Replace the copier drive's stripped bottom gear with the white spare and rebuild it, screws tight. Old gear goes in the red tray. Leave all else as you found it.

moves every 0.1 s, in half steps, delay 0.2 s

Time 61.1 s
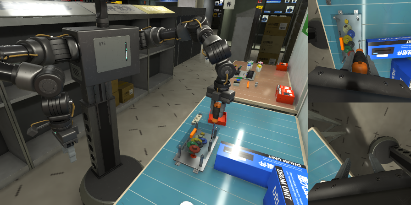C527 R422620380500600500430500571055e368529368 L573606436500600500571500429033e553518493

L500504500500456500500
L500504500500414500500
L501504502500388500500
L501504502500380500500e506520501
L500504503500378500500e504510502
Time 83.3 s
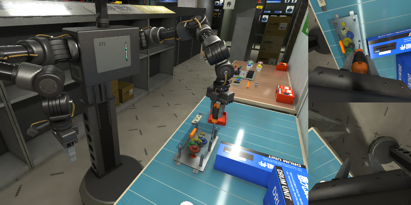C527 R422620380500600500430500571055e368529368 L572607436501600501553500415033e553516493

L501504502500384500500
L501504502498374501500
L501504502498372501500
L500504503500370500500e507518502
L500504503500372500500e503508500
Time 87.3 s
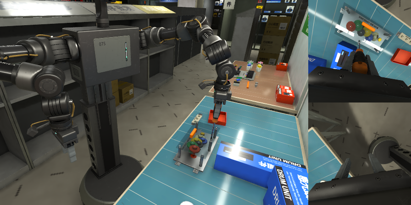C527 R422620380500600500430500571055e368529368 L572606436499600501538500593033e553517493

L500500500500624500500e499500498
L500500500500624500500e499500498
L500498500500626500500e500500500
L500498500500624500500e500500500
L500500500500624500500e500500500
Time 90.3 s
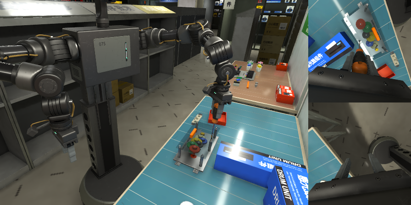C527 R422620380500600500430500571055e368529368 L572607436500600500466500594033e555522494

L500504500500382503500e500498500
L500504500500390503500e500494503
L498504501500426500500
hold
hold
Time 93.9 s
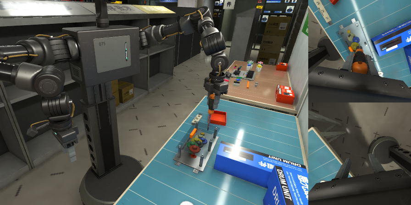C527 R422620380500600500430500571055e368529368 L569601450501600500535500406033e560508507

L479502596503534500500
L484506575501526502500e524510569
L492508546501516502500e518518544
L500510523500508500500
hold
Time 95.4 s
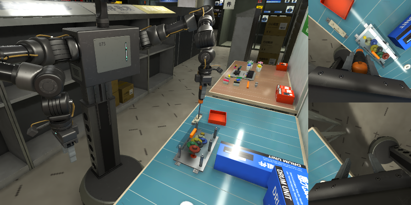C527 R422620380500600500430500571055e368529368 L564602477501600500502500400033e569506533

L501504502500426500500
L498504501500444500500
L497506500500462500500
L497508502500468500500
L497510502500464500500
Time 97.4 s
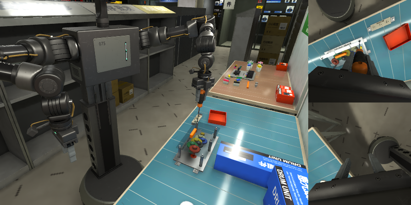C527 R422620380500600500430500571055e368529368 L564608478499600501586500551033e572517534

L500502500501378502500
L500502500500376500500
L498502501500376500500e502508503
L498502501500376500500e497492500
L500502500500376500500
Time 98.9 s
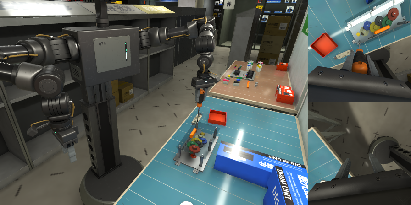C527 R422620380500600500430500571055e368529368 L563608478501600499411500454033e573519535

hold
hold
L501498502e497490500
L500492500500508500500e496478501
L500490500500548500500e492470499
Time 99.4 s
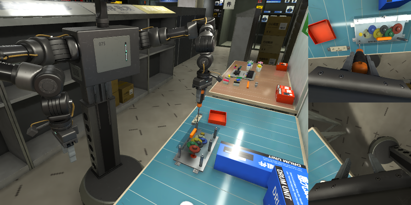C527 R422620380500600500430500571055e368529368 L563608478501600499426501433033e573519534

L498492501500592500500e493472500
L498498501500618500500e494480499
L498498501500622500500
L501500502500624500500
L501500502500624500500
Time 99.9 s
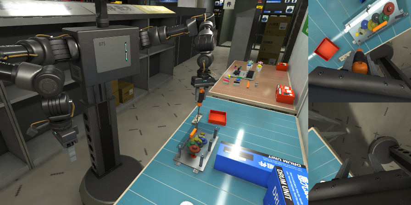C527 R422620380500600500430500571055e368529368 L563607478500600499401500487033e572514534

L501498502500624500500
L500498500500624500500
L500498500500626500500
L500500500500626500500e494484495
L500500500500626500500
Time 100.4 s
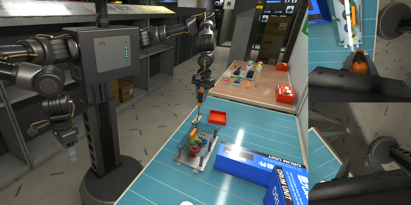C527 R422620380500600500430500571055e368529368 L563607478499600499430500572033e571512534

L500500500500624500500
L500498500500624500500e502506499
L501500502500626500500
L501500502500626500500
L502498499500626500500
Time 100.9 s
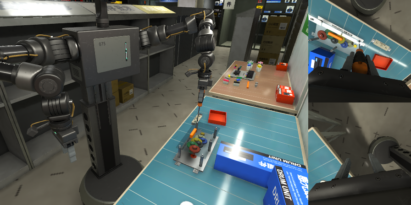C527 R422620380500600500430500571055e368529368 L563607478499600501527500596033e570510532

L499498498498624501500e502506499
L499500498498626501500
L500500500500626500500
L501498502500624500500
L500498500500626500500e501502502
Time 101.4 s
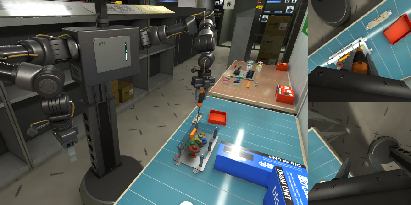C527 R422620380500600500430500571055e368529368 L563607478499600501599500514033e570511532

L498500501500616500500
L500500500500580500500
hold
hold
L498500501500500500500
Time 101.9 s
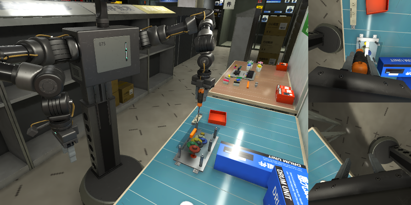C527 R422620380500600500430500571055e368529368 L564607478501600501575500434033e570511532

hold
L500504500500510500500
L500508500500526500500
L500510500500504500500
L500508500500450500500
L500504500500398500500
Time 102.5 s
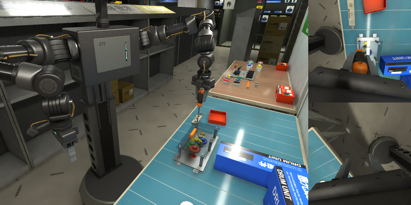C527 R422620380500600500430500571055e368529368 L564608478501600501570500428033e570511532

L501504502500378500500
L501504502500372500500
L501504502500372500500e506518505
L500504503500372500500
L500504503500374500500e505512506
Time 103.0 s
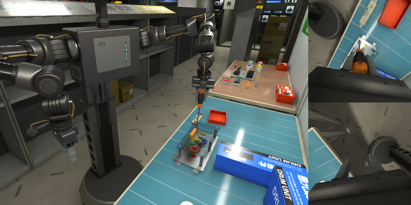C527 R422620380500600500430500571055e368529368 L564608478500600501598500480033e571514532

L500504503500374500500
L500504500500374500500
L500504500500374500500e500502500
L500504500500372500500e498494501
L500504500500374500500
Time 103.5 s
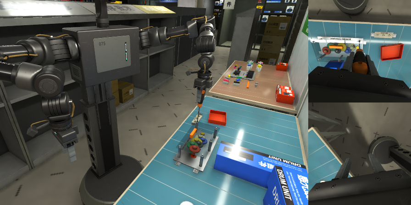C527 R422620380500600500430500571055e368529368 L563608478499600500558500582033e573518534

L500504500500372500500
L500504500500372500500e502506503
L500504500500372500500e500492503
L500504500500374500500
L500504500500374500500e502504503
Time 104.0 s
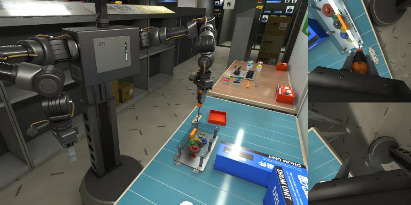C527 R422620380500600500430500571055e368529368 L563608478499600500458500591033e573518535

L500504500500374500500
L500504500498374501500e498496497
L500504500498372501500e498494497
L500504500498374501500
L500504500501398502500
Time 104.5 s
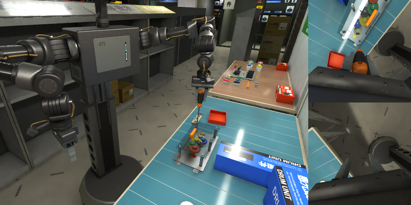C527 R422620380500600500430500571055e368529368 L563608478500600499402501519033e573518534

L502504499501444502500
hold
hold
hold
L500498503
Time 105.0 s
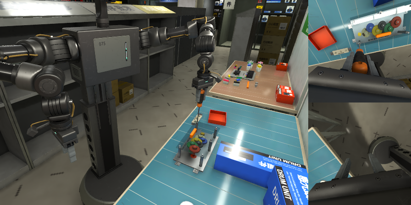C527 R422620380500600500430500571055e368529368 L563608477501600500416500446033e573518534

L500494503500506500500
L501492502500544500500e497486502
L498494501500590500500e496484501
L498496501500618500500
L498500501500624500500e496488498
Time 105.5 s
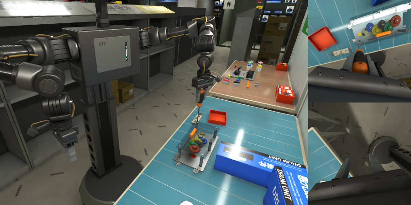C527 R423620380500600500430500571055e368529368 L563607478501600499414500448033e573517535

L500500500500624500500
L502500499500624500500
L500500500500624500500e495484496
L500498500500626500500
L500498503500626500500
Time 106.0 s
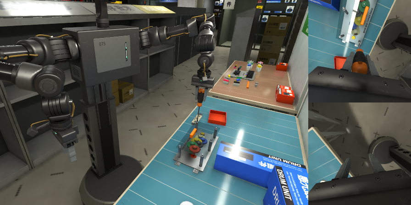C527 R422620380500600500430500571055e368529368 L563607478500600499409500542033e572514534

L501498502500624500500e494484495
L500500500500624500500
L502500499500624500500e500500497
L500500500500624500500
L501500502500626500500
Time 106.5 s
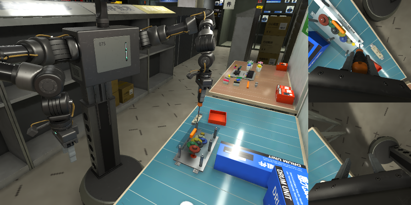C527 R422620380500600500430500571055e368529368 L564607478499600500501500600033e570510533

L501498502500626500500
L500498500500626500500e501502502
L499498498500624500500
L500500500500624500500
L502500499500624500500e501502502
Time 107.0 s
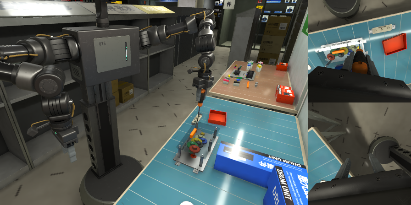C527 R422620380500600500430500571055e368529368 L564607478500600501587500549033e570510532

L500500500498624501500
L500500500500626500500
L500500500500622500500
L500504500500596500500
L497508500501556502500e506516501
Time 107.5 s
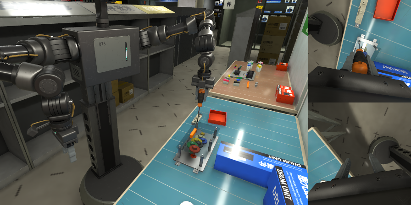C527 R422620380500600500430500571055e368529368 L564607478501600501587500450033e570511532

L498508501500486500500
L500506500500422500500
L501504502500384500500
L501504502500374500500e504510502
L501504502500372500500
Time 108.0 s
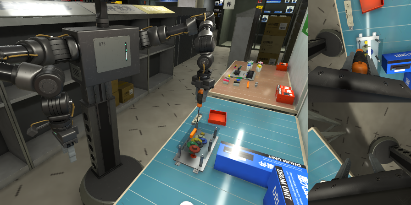C527 R422620380500600500430500571055e368529368 L564608478501600501573500431033e571513532

L501504502500372500500
L501504502500372500500e505514506
L501504502500372500500
L500504503500372500500
L498504501500374500500e501504502
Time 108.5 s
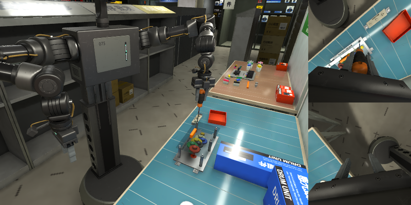C527 R422620380500600500430500571055e368529368 L564608478500600501598500518033e572516533

L500504500500372500500e498494501
L500504500500372500500
L500504500500372500500
L500504500500372500500e504514502
L500504500501372502500e499494498
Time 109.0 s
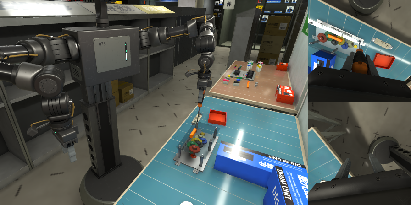C527 R422620380500600500430500571055e368529368 L563608478499600500534500594033e572517534

L500504500500374500500
L500504500500372500500e500500500
L500504500500372500500
L500504500500372500500e500498500
L500504500500372500500e498494497
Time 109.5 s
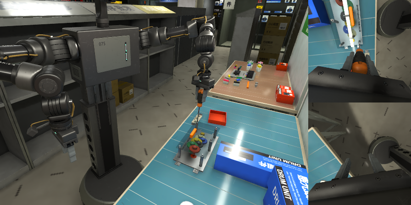C527 R422620380500600500430500571055e368529368 L563608478500600499436500577033e573518535

L500504500500372500500
L500504500500382500500e502506499
L500504500498418501500
hold
hold
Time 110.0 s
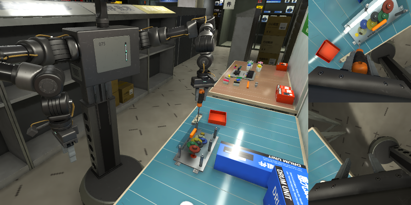C527 R422620380500600500430500571055e368529368 L563608478501600499402501482033e573518534

hold
hold
L500498500
L500494500501506502500
L500492500501544502500
L500494500500590500500
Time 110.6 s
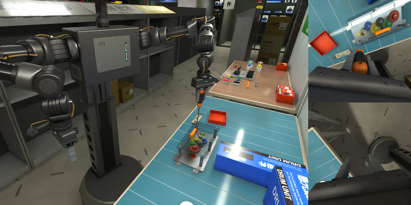C527 R422620380500600500430500571055e368529368 L563608478501600499409500458033e573518535

L498498501499618498500e496484501
L498500501500624500500
L500500500500624500500
L500498500500624500500e495486496
L501498502500624500500
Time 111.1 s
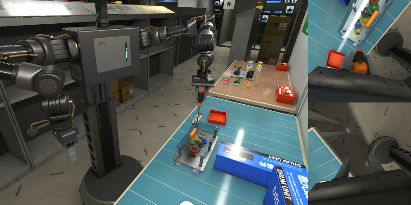C527 R422620380500600500430500571055e368529368 L563607478500600499401500516033e572515535

L501498502500624500500
L501498502500624500500e495484496
L500500500500624500500
L500500500500626500500
L500500500500624500500e500500497
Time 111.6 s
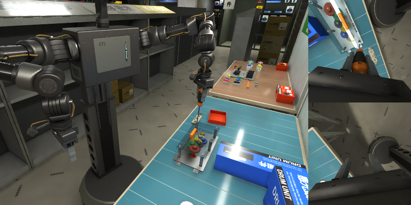C527 R422620380500600500430500571055e368529368 L564607478499600500474500597033e571512534

L500498500500626500500
L500500500500624500500
L501500502500624500500
L500498500498624501500e501504502
L500498500498626501500
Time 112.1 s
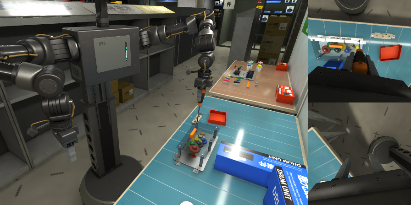C527 R422620380500600500430500571055e368529368 L563607478499600501571500571033e570511532

L500500500500624500500
L502500499500626500500
L499498498500626500500e501504502
L499498498500626500500
L498502501500620500500
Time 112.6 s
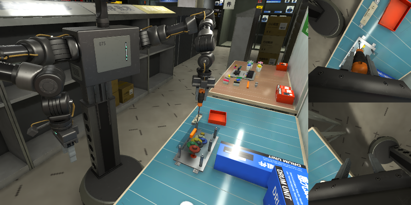C527 R423620380500600500430500571055e368529368 L564607478500600501597500475033e570510531

L501506502500594500500
L500510500500556500500e507516502
L500508500500486500500
L500504500500422500500
L501504502500384500500
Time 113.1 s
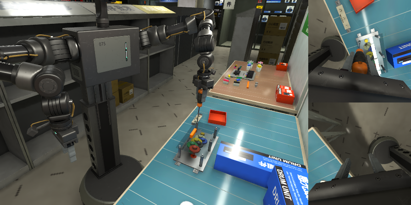C527 R422620380500600500430500571055e368529368 L564607478501600501547500412033e570511532

L501504502500374500500e502508503
L501504502500372500500
L501504502500372500500
L500504503500372500500e505514504
L501504502500374500500
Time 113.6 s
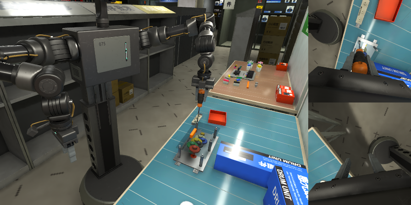C527 R422620380500600500430500571055e368529368 L564608478500600501596500472033e571514532

L500504503500372500500
L500504500500372500500e501504502
L498504501500372500500e498494501
L500504500500372500500
L500504500500372500500
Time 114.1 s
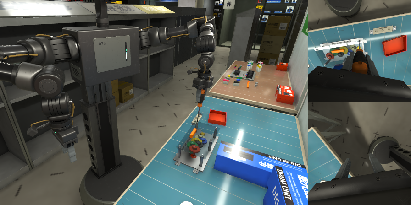C527 R422620380500600500430500571055e368529368 L564608478499600501579500561033e573517534

L500504500501372502500e504510505
L500504500500372500500e498494501
L498504501500372500500
L498504501500372500500e501504502
L500504500500372500500
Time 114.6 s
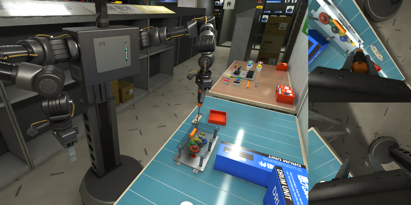C527 R422620380500600500430500571055e368529368 L563608478499600500477500597033e573517534

L500504500501370502500e500498500
L500504500501372502500e499494498
L500504500500372500500
L500504500500382500500e502506499
L500504500500420500500
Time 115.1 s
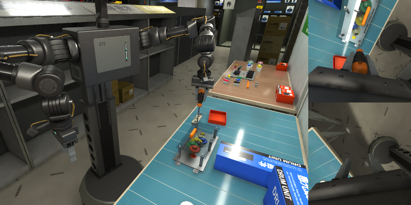C527 R422620380500600500430500571055e368529368 L563608478500600499407500538033e573517535

L500504500498462501500
hold
hold
L500504500
L500502500501498502500
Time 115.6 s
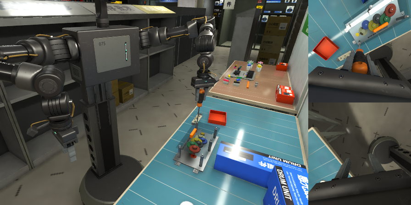C527 R422620380500600500430500571055e368529368 L563608478501600499404500473033e573518535

L500496500
L500492500500524500500
L498492501500568500500
L498496501500606500500e496486498
L498498501500622500500
L500500500500624500500
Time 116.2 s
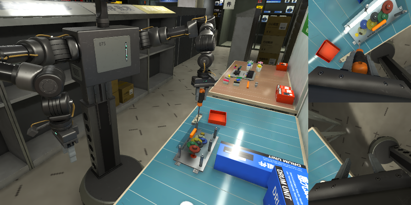C527 R423620380500600500430500571055e368529368 L563607478500600499400500490033e573517535

L500500500500626500500e495484496
L501500502500624500500
L501498502500626500500
L501498502500624500500e494484495
L500498500500626500500
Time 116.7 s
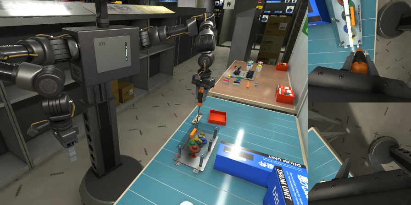C527 R423620380500600500430500571055e368529368 L563607478499600499433500574033e571513534

L500500500500626500500
L500500500500624500500
L501498502500624500500e501500502
L500498500498626501500
L500500500498624501500
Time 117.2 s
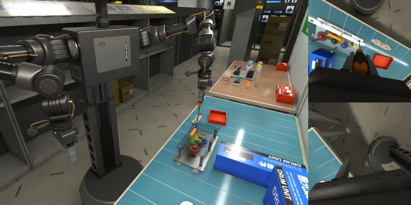C527 R422620380500600500430500571055e368529368 L563607478499600501540500592033e570510532

L502500499500626500500e500498500
L500498500500624500500
L499500498500626500500
L500500500500624500500
L500500500500626500500e502504503
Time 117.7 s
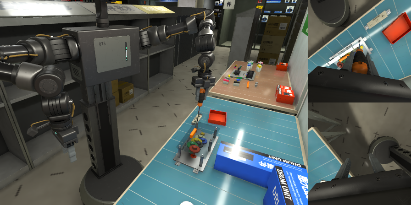C527 R422620380500600500430500571055e368529368 L564607478500600501599500512033e570511532

L500498500500626500500
L500500500500626500500
L500502500500608500500
L497508500500580500500
L497510500500522500500
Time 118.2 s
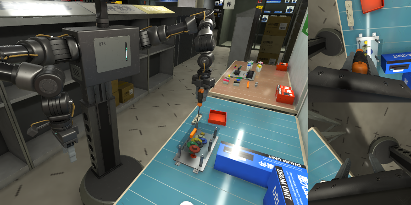C527 R423620380500600500430500571055e368529368 L564607478501600501560500420033e570510532

L500506500500452500500
L501504502500400500500
L501504502498378501500
L501504502498374501500e505516504
L501504502500372500500
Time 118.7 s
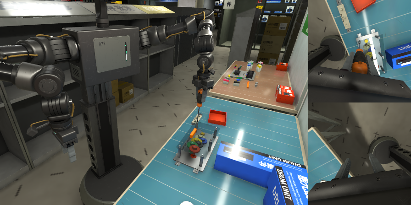C527 R422620380500600500430500571055e368529368 L563608478501600501550500413033e570511531

L501504502500372500500
L501504502500370500500e504510505
L501504502500370500500
L501504502500372500500e504508505
L500504503500372500500
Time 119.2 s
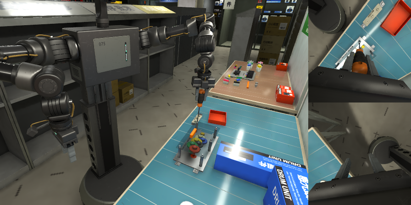C527 R422620380500600500430500571055e368529368 L564608478500600501600500499033e571514533

L501504502500372500500
L500504500500372500500e505518504
L500504500500372500500e502504503
L498504501500372500500e498494501
L500504500500372500500
